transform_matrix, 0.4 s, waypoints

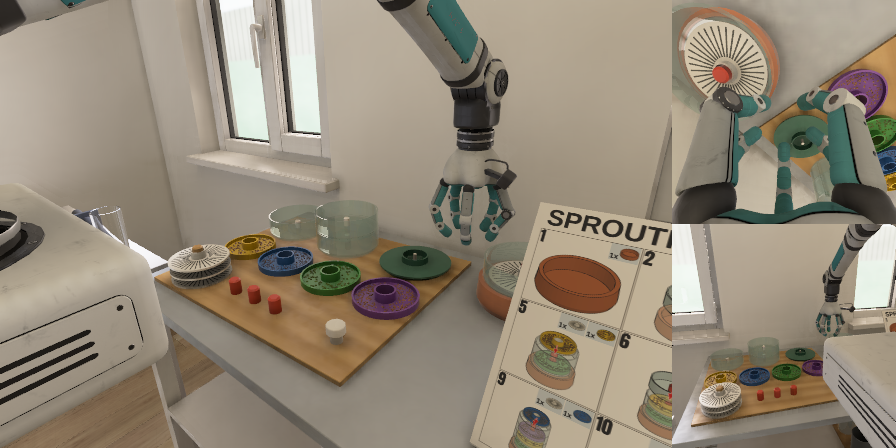R 739 -53 142, 0 0 -100, 0 100 0, 60, tips 0 -38 146, 37 -12 146, 22 31 146, -23 31 146, -36 -12 146. Base. Camera 81 -346 434, 67 64 -36, 67 -74 -6
matrix: -1.000 -0.001 0.003 0.739 -0.001 1.000 -0.003 -0.053 -0.003 -0.003 -1.000 0.142; gripper: 0.060; thumb: 0.000 -0.038 0.146; index: 0.037 -0.012 0.146; middle: 0.022 0.031 0.146; ring: -0.023 0.031 0.146; little: -0.036 -0.012 0.146
base: 0.000 0.000 0.000

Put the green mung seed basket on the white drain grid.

matrix: -1.000 -0.002 -0.002 0.672 -0.002 1.000 0.001 0.081 0.002 0.001 -1.000 0.120; gripper: 0.061; middle: 0.022 0.032 0.146; little: -0.037 -0.012 0.146
